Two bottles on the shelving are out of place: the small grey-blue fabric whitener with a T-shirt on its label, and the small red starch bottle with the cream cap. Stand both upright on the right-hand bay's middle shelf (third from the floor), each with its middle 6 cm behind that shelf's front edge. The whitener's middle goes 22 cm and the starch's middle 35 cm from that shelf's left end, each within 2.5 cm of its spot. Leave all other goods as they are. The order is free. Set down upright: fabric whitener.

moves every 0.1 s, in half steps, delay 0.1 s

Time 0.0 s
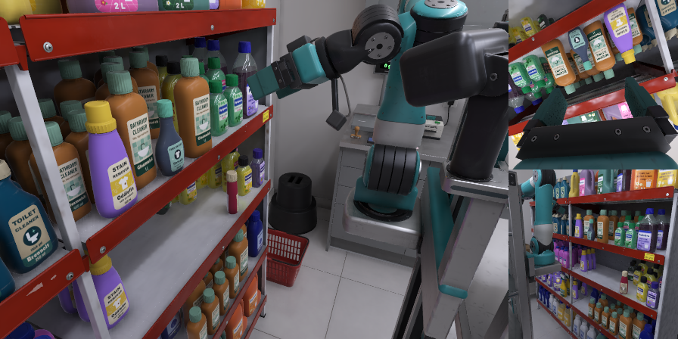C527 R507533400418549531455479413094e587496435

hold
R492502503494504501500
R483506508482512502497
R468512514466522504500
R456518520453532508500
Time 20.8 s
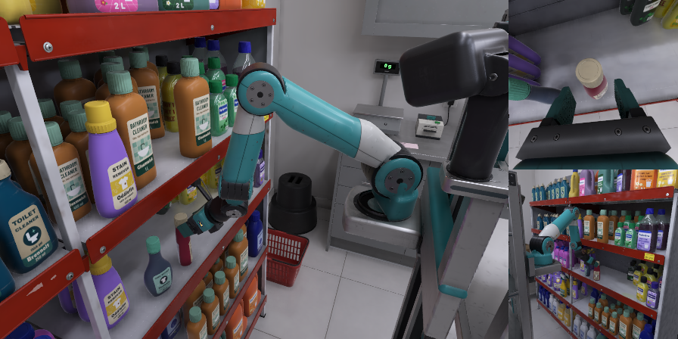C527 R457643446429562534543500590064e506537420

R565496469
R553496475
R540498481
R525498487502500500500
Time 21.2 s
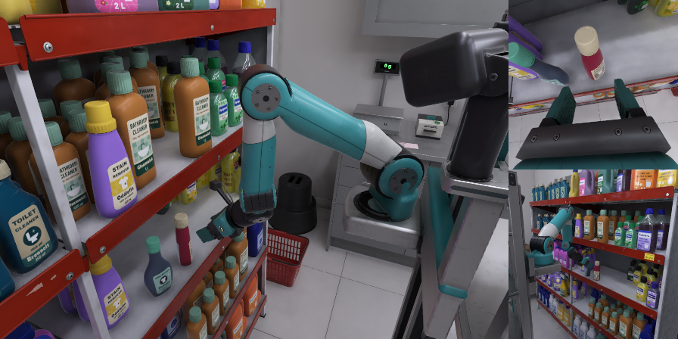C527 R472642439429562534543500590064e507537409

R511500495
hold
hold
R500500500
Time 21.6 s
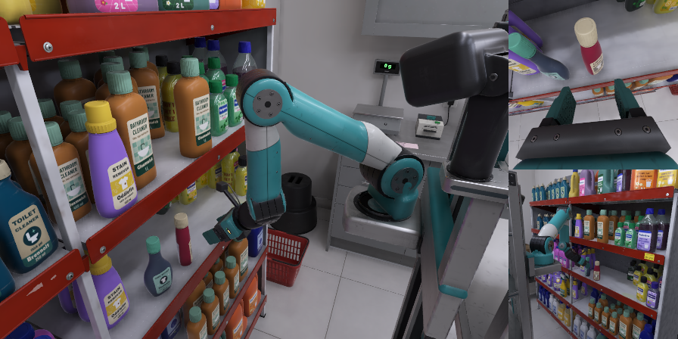C527 R475642438429562534543500590064e507538407

hold
hold
hold
hold
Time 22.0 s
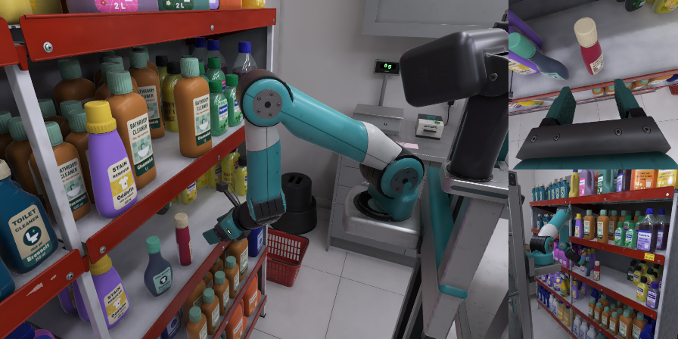C527 R475642438429562534543500590064e507538407

hold
hold
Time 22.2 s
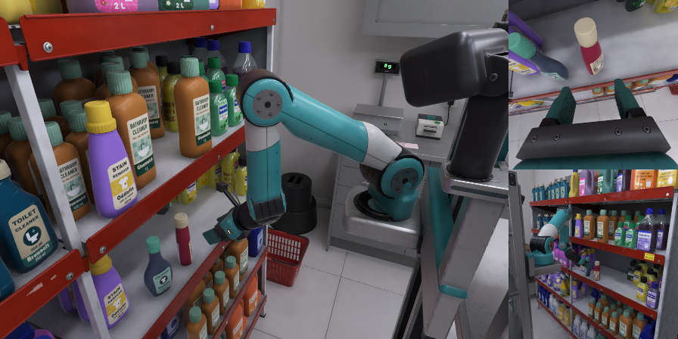C527 R475642438430562534543500590064e507538407

hold
hold
hold
hold
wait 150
done
